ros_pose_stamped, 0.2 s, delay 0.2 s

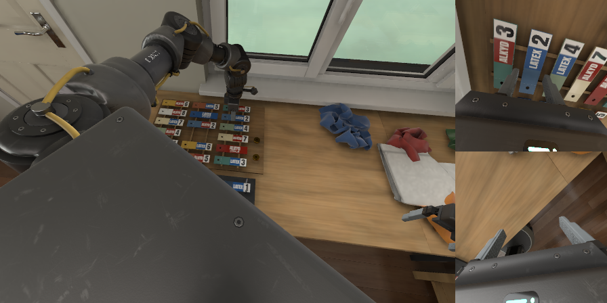R 517 -357 895, 0 0 -100, 0 -100 0, 110. L 584 408 777, 0 0 -100, -83 -55 0, 50. Head 40 60. Camera 101 43 1460, 38 32 -87, 64 -77 0
right_pose: {position: {x: 0.5169, y: -0.3572, z: 0.8950}, orientation: {x: 1.000, y: 0.000, z: -0.001, w: 0.000}}
right_gripper: {position: 0.1100}
left_pose: {position: {x: 0.5839, y: 0.4077, z: 0.7765}, orientation: {x: 0.881, y: -0.474, z: 0.000, w: 0.001}}
left_gripper: {position: 0.0498}
head: {pan: 0.697, tilt: 1.049}

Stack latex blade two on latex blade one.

right_pose: {position: {x: 0.5169, y: -0.3574, z: 0.8949}, orientation: {x: 1.000, y: -0.001, z: -0.001, w: 0.000}}
left_pose: {position: {x: 0.5836, y: 0.4069, z: 0.7718}, orientation: {x: 0.880, y: -0.474, z: 0.000, w: 0.000}}
head: {pan: 0.695, tilt: 1.048}
